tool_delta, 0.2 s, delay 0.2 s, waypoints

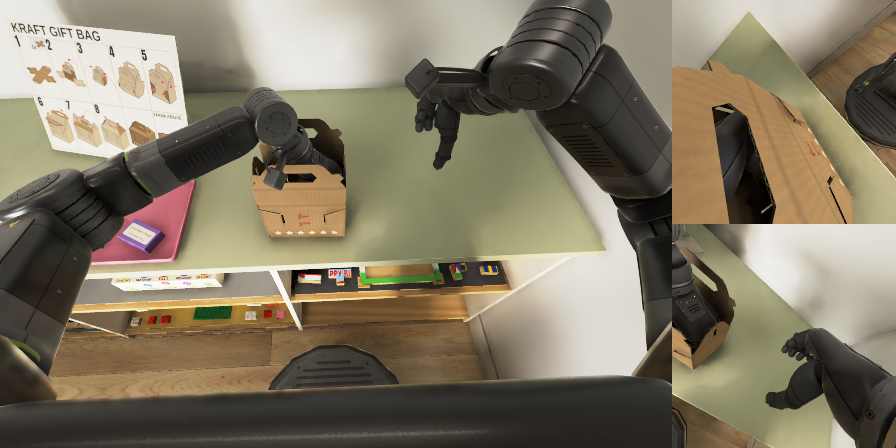R 155 336 362, 0 100 0, -14 0 99, 70, tips 15 4 124, 21 89 125, 4 90 125, -12 90 121, -27 92 108. L -43 510 362, -22 97 0, -97 -22 -1, 32, tips 15 -14 125, 16 -78 126, 6 -45 63, -10 -43 56, -22 -41 51. Base. Head -2 57. Camera 1389, 0 85 52, 100 0 0

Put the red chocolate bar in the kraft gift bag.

R500500500500500500499t499500500i500500500m500501500r500500500 L500500499500500499503t500503500i500497500r500500500l501501501 B500500500
